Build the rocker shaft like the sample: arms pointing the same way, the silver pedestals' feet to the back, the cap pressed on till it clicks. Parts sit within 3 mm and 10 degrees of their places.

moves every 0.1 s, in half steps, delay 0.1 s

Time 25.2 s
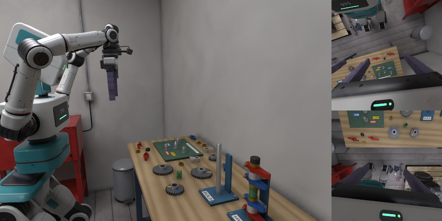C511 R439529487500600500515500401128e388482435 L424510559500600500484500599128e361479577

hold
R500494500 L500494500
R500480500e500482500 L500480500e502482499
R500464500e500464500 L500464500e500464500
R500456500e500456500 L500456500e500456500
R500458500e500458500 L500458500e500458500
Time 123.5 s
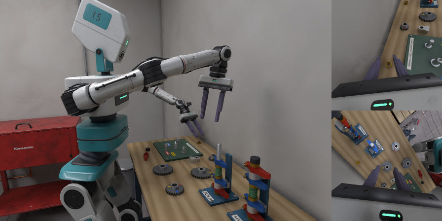C511 R543552466483598494408486536051e489502435 L551607577544571445422500437045e457527636

R493528570514426498500
R492538566514426498500
R491544562513426497500
R493552558510426497500
R495556554510426497500
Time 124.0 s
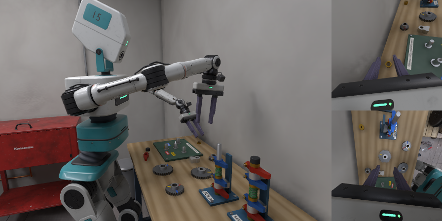C511 R541562483489599496407488465051e491507439 L551607577544571445422500437045e457527636

R495558551510426497500
R494560546510426497500
R494562546509426495500
R496562545506426495500
R496562545506424495500
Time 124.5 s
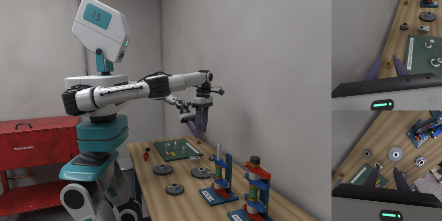C511 R539579497495600498453496412051e493516442 L551607577544571445422500437045e457527636

R496564545506424495500
R495576551503428495500
R495588554503436495500
R495586544502458496500
R496576527502478499500
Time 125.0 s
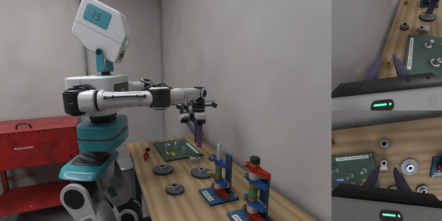C511 R538601510499600499511499401051e493528451 L551607577544571445422500437045e457527636

R497554513502492499500
R500532503
R502514499
hold
hold
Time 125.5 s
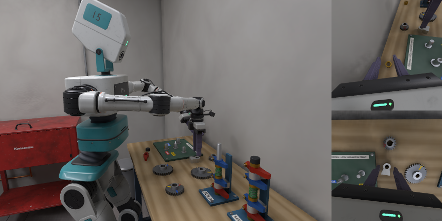C511 R538609511500600500515500401051e493532452 L551607577544571445422500437045e457527636

hold
hold
R500510500
R500524500
R498540501
R500548503
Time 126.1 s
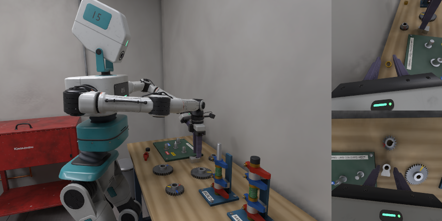C511 R538614511500600500515500401051e492535453 L551607577544571445422500437045e457527636

R501540502
R502526499500500500460
R500510500500500500460
R500502500500500500460
R500500500
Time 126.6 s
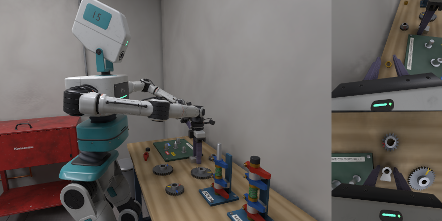C511 R538620512500600500515500401032e492538454 L551607577544571445422500437045e457527636

R500500500500500500468
hold
R500498500
R500482500
R501458494500504500500
R504430471500520500500
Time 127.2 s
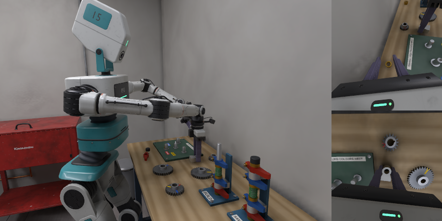C511 R538616511500600500514500401031e492536453 L551607577544571445422500437045e457527636

R508412447500540500500
R507416440501560502500
R506430445501574502500
R506438448498578501500
R508442450498580501500e496460464
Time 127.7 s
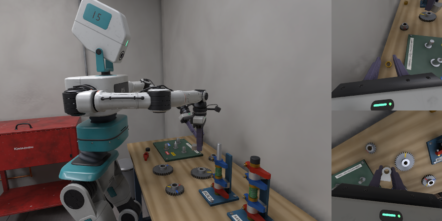C511 R540595496500600500458500409031e493524437 L551607577544571445422500437045e457527636

R506444448498580501500
R506444448500580500500
R506444451500580500500
R506446451501580502500
R506446448500580500500
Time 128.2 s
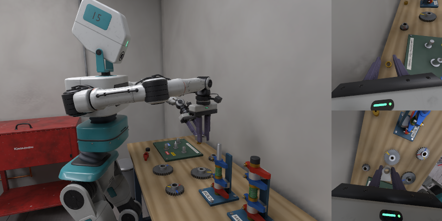C511 R542580482500600500407500464031e491515427 L551607577544571445422500437045e457528636

R506448445500580500500
R507450442498580501500
R508452441500580503500
R508456441500580500500
R509460438500580500500
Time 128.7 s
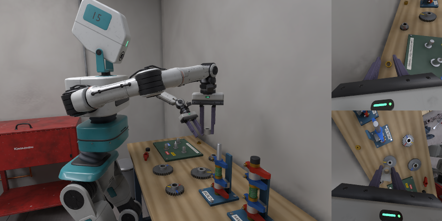C511 R544566467500600500408500539031e487508418 L551607577544571445422500437045e457528636

R508464434500580500500
R508472428498580501500
R511480416498578501500
R513488406500572500500
R513498406499550498500
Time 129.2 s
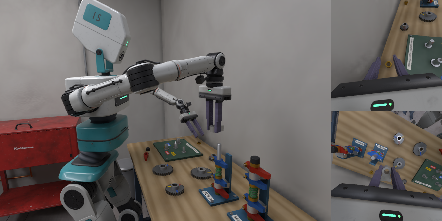C511 R546559445500600500458499591031e482505409 L551607577544571445422500437045e457528636

R509510420499526498500
R506520454498512501500
R503524485e498504494
hold
R500504503
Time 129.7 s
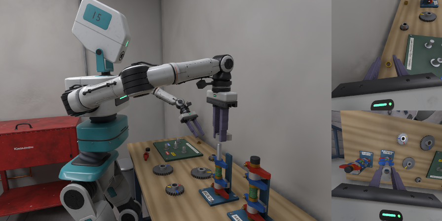C511 R548563434499600500471500596031e480506404 L551607577544571445422500437045e457527636

hold
R500500500
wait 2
R500508500502502499500
R498520501
R497526500500502500500
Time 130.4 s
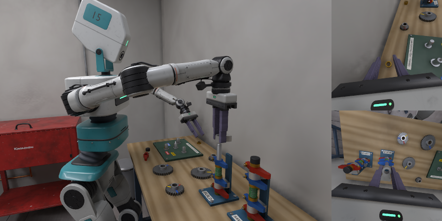C511 R547566434500600500471500596031e479507403 L551607577544571445422500437045e457527636

R500528500
R500536500
R500548500
R500552500
R500546500
